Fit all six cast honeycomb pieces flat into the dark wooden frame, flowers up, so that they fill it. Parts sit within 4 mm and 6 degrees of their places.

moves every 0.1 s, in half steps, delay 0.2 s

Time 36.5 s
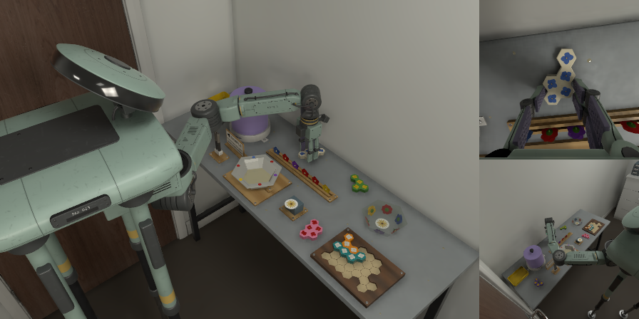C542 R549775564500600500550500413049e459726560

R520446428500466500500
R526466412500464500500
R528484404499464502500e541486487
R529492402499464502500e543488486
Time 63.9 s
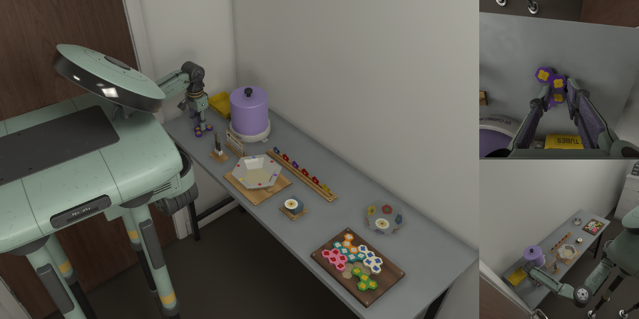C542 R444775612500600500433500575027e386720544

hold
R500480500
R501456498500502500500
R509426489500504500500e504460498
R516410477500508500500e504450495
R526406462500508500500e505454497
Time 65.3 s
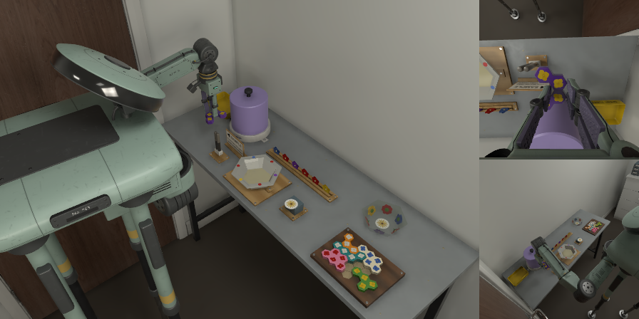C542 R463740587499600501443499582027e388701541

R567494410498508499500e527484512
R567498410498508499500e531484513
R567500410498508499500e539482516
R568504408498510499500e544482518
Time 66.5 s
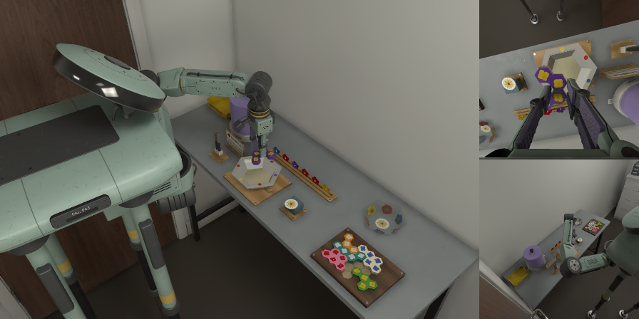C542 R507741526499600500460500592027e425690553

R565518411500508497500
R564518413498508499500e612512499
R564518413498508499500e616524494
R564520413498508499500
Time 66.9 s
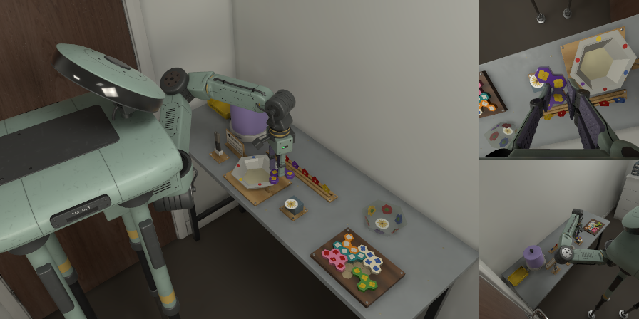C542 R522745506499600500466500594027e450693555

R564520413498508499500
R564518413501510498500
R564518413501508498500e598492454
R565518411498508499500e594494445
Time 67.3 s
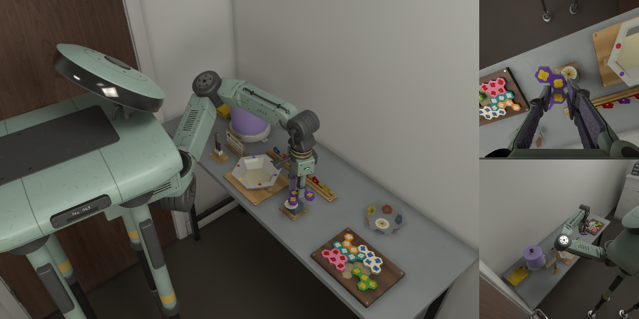C542 R536749486499600500472500596027e475694548

R563518414498508499500e588502443
R564518413500508497500e585508438
R566520414500508497500e580510434
R566522414498508499500e577516429
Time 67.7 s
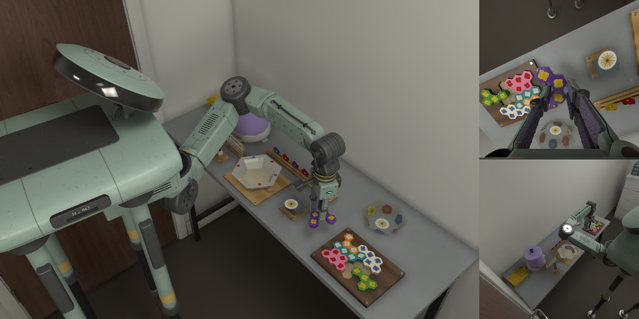C542 R550753467499600500478499598027e496694535

R562526419498508499500e568520429
R557538425500508497500e560524433
R548548439500508497500e549528444
R530546460e531526466
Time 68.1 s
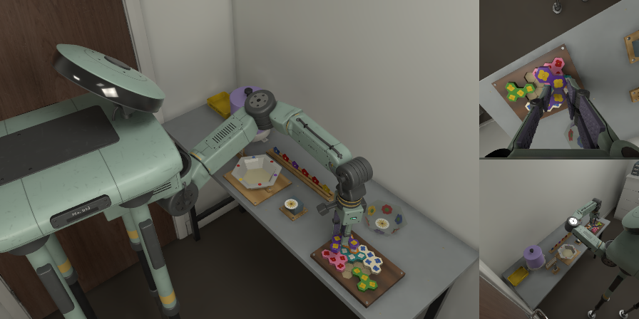C542 R563759448499600500484499599027e512698519

R514536486498504499500e513518487
R506518499e502510501
R502506501
hold
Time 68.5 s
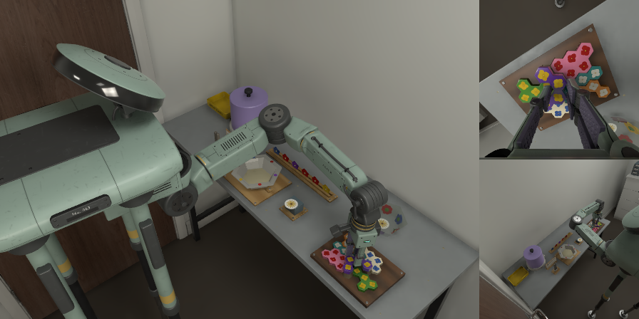C542 R569768440499600500488500599027e516703514

hold
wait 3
R500500503
hold
hold
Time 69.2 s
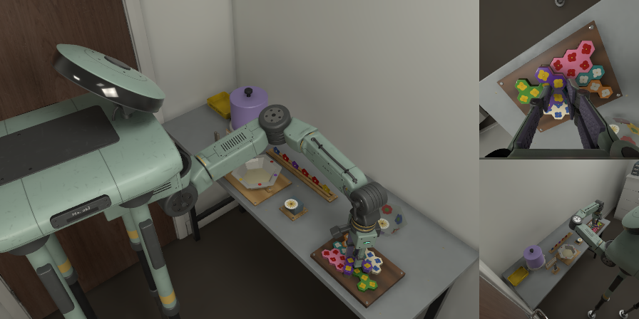C542 R569768440500600500488500599027e516703514

hold
R498504499
R498508499
R498512499
R500514500
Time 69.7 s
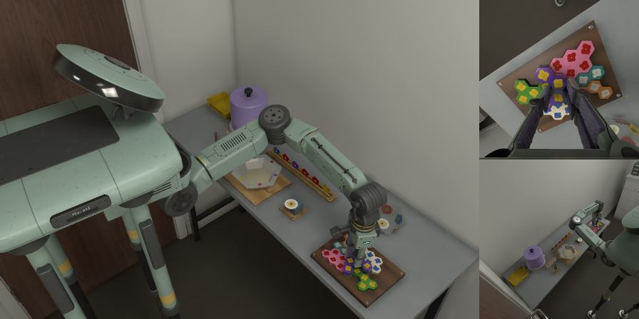C542 R569769441499600500488500599027e516703514

R500512500
R501510498
hold
R500502500
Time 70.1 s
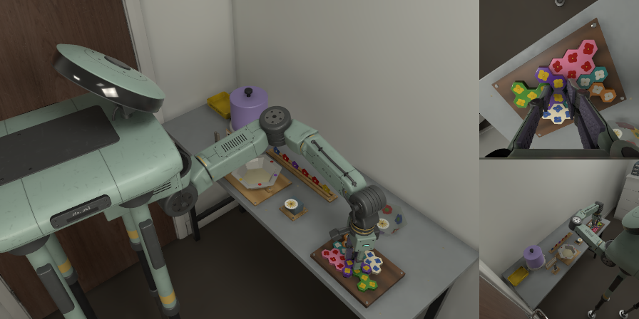C542 R569772441499600500488500599027e517705514

hold
hold
R500500500500500500510
R500500500500500500506
hold
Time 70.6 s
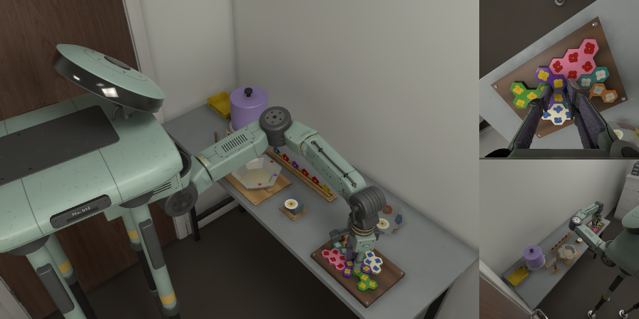C542 R569772441500600500488500599027e517705514

hold
hold
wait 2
R500486500
R500468500500500500540
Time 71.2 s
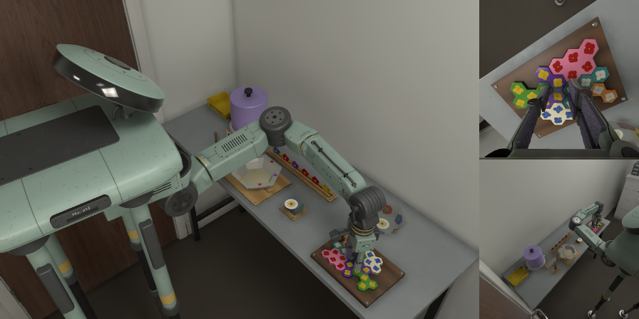C542 R569772441500600500488500599033e517705514

R500440500500500500540e493468496
R499422502500500500540e491462495
R500416500500500500540e489462494
R500428503500500500540e491466492
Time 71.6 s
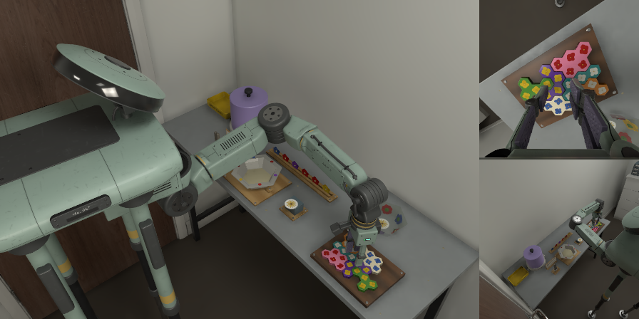C542 R569760441500600500488500599046e515699514

R500448503500500500536
R500468503
R499486502
R500496500
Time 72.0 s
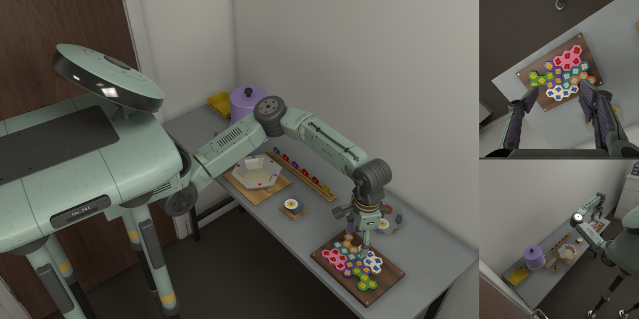C542 R569748441500600499488501599081e513694513

hold
hold
hold
hold
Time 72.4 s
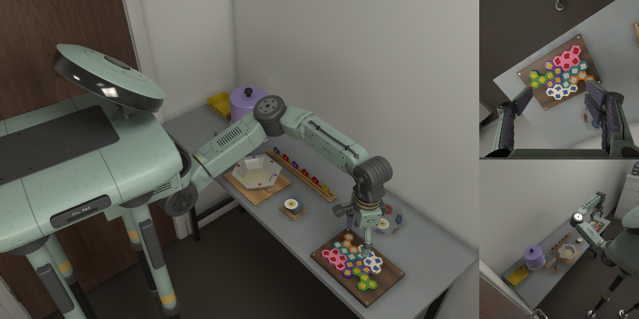C542 R569747441500600500488500599090e513694513

hold
hold
hold
hold
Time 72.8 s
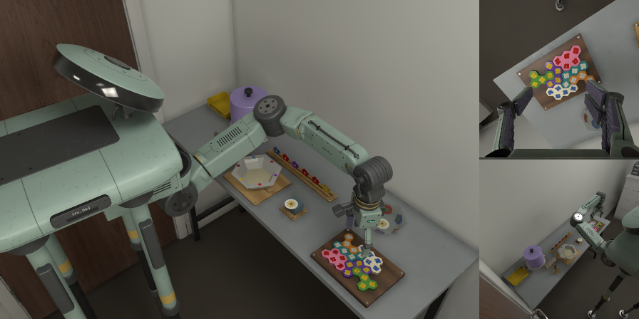C542 R569747441500600500488500599090e513694513

hold
hold
hold
hold
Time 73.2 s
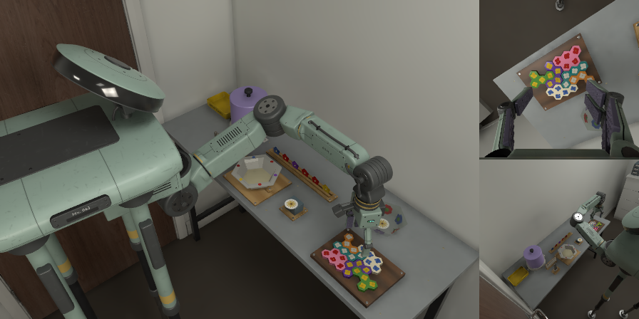C542 R569747441500600500488500599090e513694513

done
